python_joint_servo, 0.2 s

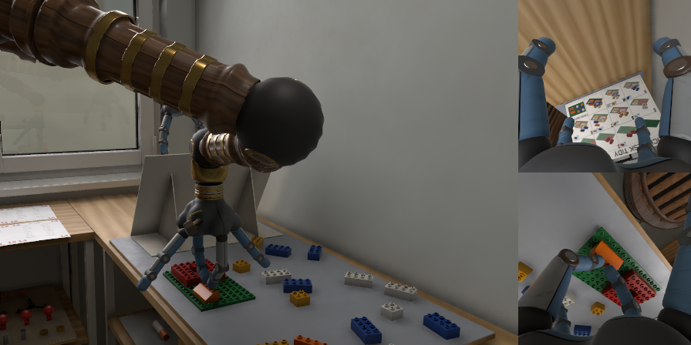R joints 52 72 -116 126 60 -81 -9, 473 -152 58, 0 0 -100, 0 100 0, 7, tips 0 -14 176, 144 0 160, 0 12 174, -141 0 162. L joints -5 81 85 78 -70 -104 132, 725 555 253, 10 -23 -97, 92 38 0, 195, tips 0 110 179, 110 0 179, 0 -110 179, -110 0 179. Torso joints 364. Base. Camera 33 -1056 469, 52 84 -18, 85 -52 2
right.servo_j([0.901, 1.255, -2.022, 2.203, 1.042, -1.416, -0.150])
right.gripper.move(0.007)
right.move_thumb(0.000, -0.014, 0.176)
right.move_index(0.144, 0.000, 0.160)
right.move_middle(0.000, 0.012, 0.174)
right.move_ring(-0.141, 0.000, 0.162)
left.servo_j([-0.096, 1.411, 1.478, 1.365, -1.218, -1.813, 2.305])
left.gripper.move(0.195)
left.move_thumb(0.000, 0.110, 0.179)
left.move_index(0.110, 0.000, 0.179)
left.move_middle(0.000, -0.110, 0.179)
left.move_ring(-0.110, 0.000, 0.179)
torso.move(0.364)
base.move(0.000, 0.000, 0.000)

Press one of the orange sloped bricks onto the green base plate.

right.servo_j([0.901, 1.241, -2.041, 2.185, 1.022, -1.402, -0.157])
right.gripper.move(0.021)
right.move_thumb(0.000, -0.021, 0.179)
right.move_index(0.146, 0.000, 0.157)
right.move_middle(0.000, 0.021, 0.179)
right.move_ring(-0.144, 0.000, 0.159)
left.servo_j([-0.095, 1.410, 1.478, 1.363, -1.218, -1.812, 2.306])
